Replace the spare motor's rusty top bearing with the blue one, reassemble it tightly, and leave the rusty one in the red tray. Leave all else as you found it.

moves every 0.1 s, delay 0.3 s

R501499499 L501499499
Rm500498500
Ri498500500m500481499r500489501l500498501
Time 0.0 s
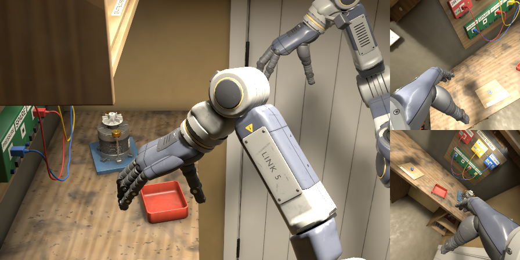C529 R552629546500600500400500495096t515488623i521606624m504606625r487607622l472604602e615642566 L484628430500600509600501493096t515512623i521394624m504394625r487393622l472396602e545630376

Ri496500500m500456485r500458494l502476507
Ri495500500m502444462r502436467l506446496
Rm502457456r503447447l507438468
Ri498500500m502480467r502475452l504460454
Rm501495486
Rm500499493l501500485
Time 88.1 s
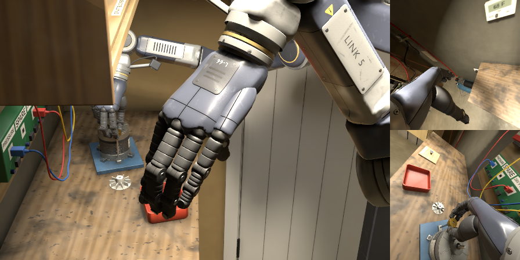C529 R445675569500600500458500409021t516527625i525562626m506564625r490540560l478540555e525642600 L495581374493600506566501575096t515512623i521394624m504394625r487393622l472396602e563592394

R501499498500553500500r500500502l501499502
R501500499500553501500r500500502l501500502
R501499500501554500500r500500502
R501499500500555500500t500505500i500498501m500497500r500501503e475504483
R501499500500556500500t500506500i500497501m500495500
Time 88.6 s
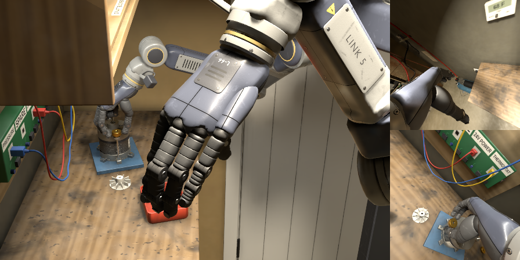C529 R445674568500600500400500495030t515524625i524569625m506569625r490540563l479538559e538654598 L495580374493600506566501575096t515512623i521394624m504394625r487393622l472396602e563592394

R501499500501555500500t500506500i500496500m500495500
R501499500501546499500t500505500i500494500m500495500e464493477
R501500500501532499500t500500499i500494500m500495500
R502500500501508499500i500495500m500499500
R502500500500484499500i500494499
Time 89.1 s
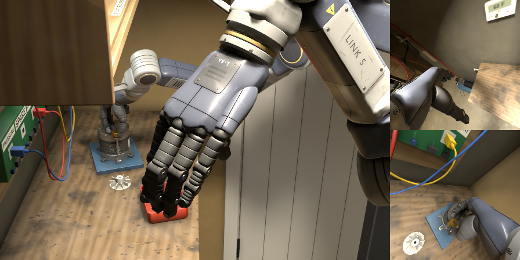C529 R445674568499600499434500575021t515529625i524566626m506565626r491541566l479539560e525655589 L495580374493600505566501575096t515512623i521394624m504394625r487393622l472396602e563592394

R502500500500464499500i500497500m500498499e524503519
R502500500500451499500t501509498i499495498m500494498r500500499l500500499
R502499500500446500500t501518495i498492497m499490496r500500497l500500497e534500524
R502499500499444500500t502524492i498489495m499489495l501500497
R502499500499445500500i498488496r499500497
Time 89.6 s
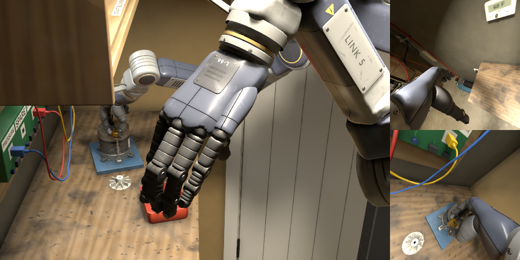C529 R445675568501600500416501554018t515528624i524560626m507563626r491541566l479539560e529655592 L495580374493600506566501575096t515512623i521394624m504394625r487393622l472396602e563592394

R501499500499446500500r499500497l501501497
R501499500499447500500t501521493
R501499500499447500500r500500497e486479510
R501499500499446500500m500490496r500501497l500500498
R501499500499445501500
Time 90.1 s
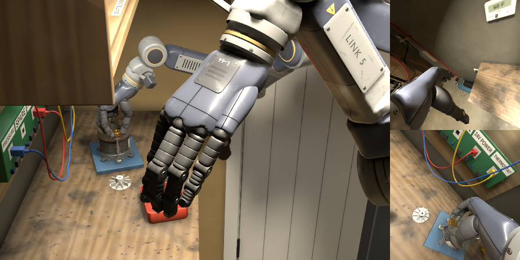C529 R445675568501600500410501457015t516531624i524560625m506561625r490541561l479540555e537650601 L495580374493600505566501575096t515512623i521394624m504394625r487393622l472396602e563592394

R501499500499453501500r500501497l500500498
R500499499500464501500
R500498499500478500500
Rt499522492m500491496r500501499l500501499
R501499500
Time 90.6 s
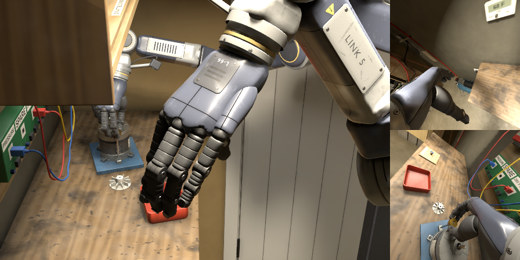C529 R445674569500600500476500403015t516530624i524560626m506561625r490541557l479540553e522639600 L495580374493600505566501575096t515512623i521394624m504394625r487393622l472396602e563592394

hold
Rt499520494i498489496m499492497l500501499
Rt500509498i499495499m500496499
R501499499501502500500t501500500i500501500m500500499l500499500
R501499500501510500500t500498500i500502500m500501500l500499501e508503504
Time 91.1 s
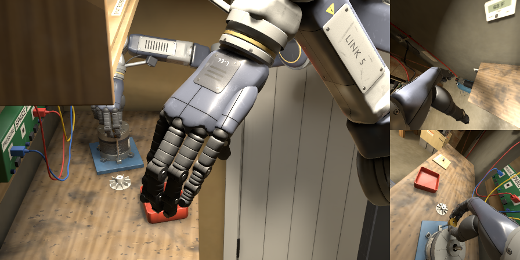C529 R445674569501600500483500401015t516530624i524560626m507561625r490542557l478541551e520638599 L495580374493600505566501575096t515512623i521394624m504394625r487393622l472396602e563592394

R501500500500521501500t500497500i500503500m500503500
R501500500500535501500t500497500i500504500m500504500
R502499500500547500500t500495500i499508500m500506500r500498502l501500502e532520506
R502499500500552500500t499496500i499506500r500499504l501500503
R502499499500552500500t499499500l501499503e522525492
R501499498500552500500r500499506l501499505
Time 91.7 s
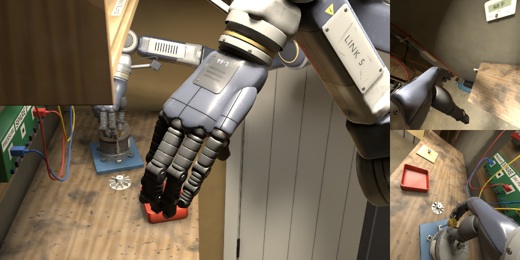C529 R445675569500600500454500411022t516527624i525564626m507564625r490542557l478540552e527643601 L495581374493600506566501575096t515512623i521394624m504394625r487393622l472396602e563592394

R500498499500553501500i500499500r500499505
R500499500501553500500r500499505l500500504
R501499500500554500500r500500502l500500502
R501500500500555500500t500505500i500493500m500495500r500500501
R501500500501556500500e463498476
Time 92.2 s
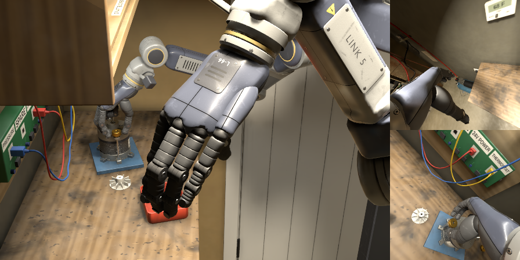C529 R445674569500600500400500498030t515524624i524569626m506569625r490540564l479539558e536655596 L495581374493600506566501575096t515512623i521394624m504394625r487393622l472396602e563592394

R502500500501550499500t500505500i500493499m500495500
R502499500501538499500t500505500i500493499m500495500
Rt500499500i500494500m500495500
R502499500501494499500t500503499i500498499m500498499
R502500501500472499500t501510497i499496498m499495497r500501498l500500498e519502516
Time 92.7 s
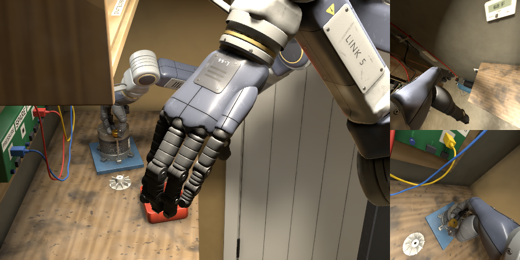C529 R445674568499600499441500581020t515528625i524562626m506564625r490540566l479539559e521655584 L495581374493600506566501575096t515512623i521394624m504394625r487393622l472396602e563592394

R502500500499455499500t501518495i498494497m499494496r500500497
R502499500500447500500t501518495m500493497l501500497e534502524
R502499501500444500500t499517495i498492498r500500497
R502500501500444500500m500492497r500500497l501501498
R501500501499445500500i499491497l500500498e513488518
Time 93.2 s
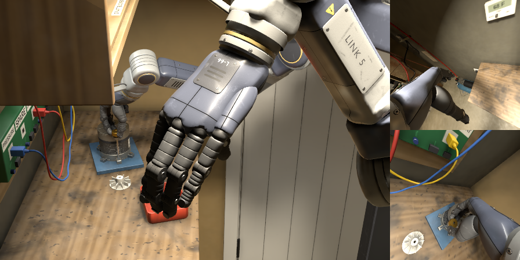C529 R445674568501600499421501561016t517530624i524560625m506562625r490540564l479539558e527656589 L495580374493600506566501575096t515512623i521394624m504394625r487393622l472396602e563592394

R501500501499446500500r500500497l500500498
R501500502499447501500i499492497l500500498
R500500502499446501500
R500500501499445500500r499501498l500501498
R500499501499449500500t499510497i499496498m500495498r500500499l500500499
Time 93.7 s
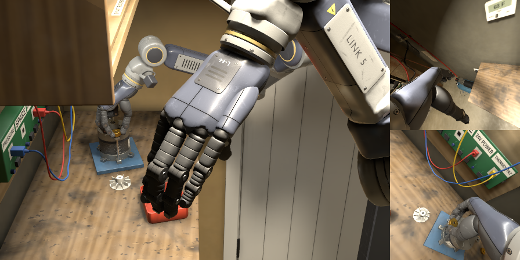C529 R445674568501600500407501464015t516531624i524559625m506562625r491540560l479539555e537652599 L495580374493600506566501575096t515512623i521394624m504394625r487393622l472396602e563592394

R499499501499459500500t500502500i500499500m500499500r500500501l500500501
R499499500499476501500t500499500i500501500m500501500e480484496
R500499500500501501500t499498500i500502500m500503500r500500501
R501500500500524500500t499497500i500503500m500504500
R501500500500541500500t499496500i500507500m500506500r500500501
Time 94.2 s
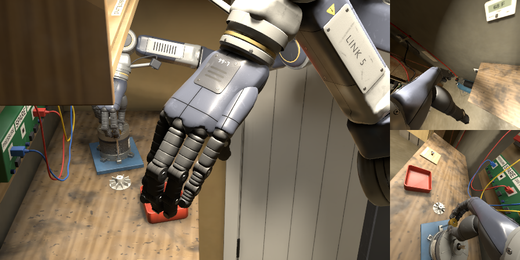C529 R445674569501600500471501404016t517530624i524560625m506562625r490540558l479540553e523641599 L495581374493600506566501575096t515512623i521394624m504394625r487393622l472396602e563592394

R501499500500551500500t499496500i499507500m500504501r500500503l501499502e533522504
R502498499500554501500t499498500i499505500r500500504l500499504
R502498499500553501500t499500500m500501500r500500504
R501498499500553500500r499501503l500500503
R500499500500553500500r500500502e495510489
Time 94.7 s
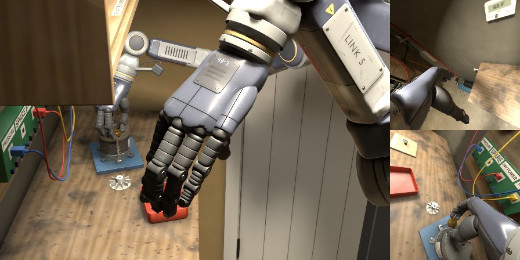C529 R445675569501600500424501436029t516525625i524568625m506569625r491540561l479539555e536649601 L495580375493600505566501575096t515512623i521394624m504394625r487393622l472396602e563592394

R500499500500554500500t499500500r500500502
R501499500500555500500t499506500i500495500m500495500l500500501
R501499500501556500500e465499478
R501499500501554500500t500506500i500494500
R501499500501544500500t500501500i500494500m500495500
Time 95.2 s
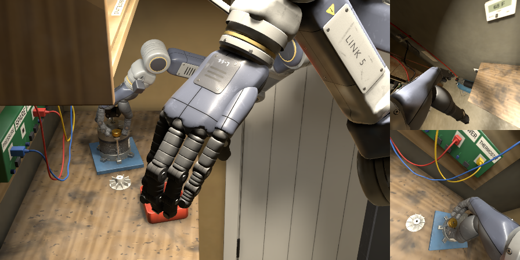C529 R445674569501600499402501519029t516525625i524569625m506569625r490540565l479539559e535655596 L495581374493600506566501575096t515512623i521394624m504394625r487393622l472396602e563592394

R501500500501528499500i500495500m500495500
R501500501501503499500m501500500
R502500500500480499500t501509498i500498499m500498499r500500499l501500499e512500513
R503500500500461499500t502517495i499496498m500495497r500500497l501500497
R502499501500450499500t501520493i499493497m499492496
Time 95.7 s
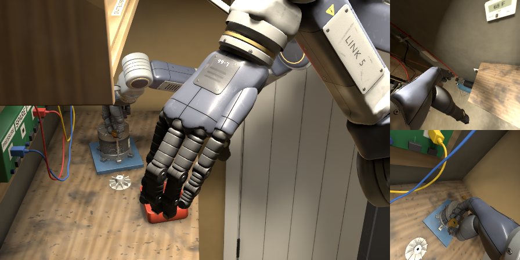C529 R445674568499600500449500586019t514528625i524561626m506563626r490540566l478539560e520654585 L495581374493600506566501575096t515512623i521394624m504394625r487393622l472396602e563592394

R501499501500445500500t500518494r500500497e533499523
R501499501500444500500m499491497r500500497l501500497
R501499502499445500500t499517495
R500499502499446500500t498517495r500500497
R500499502499447501500r500500497l500500498e495482513
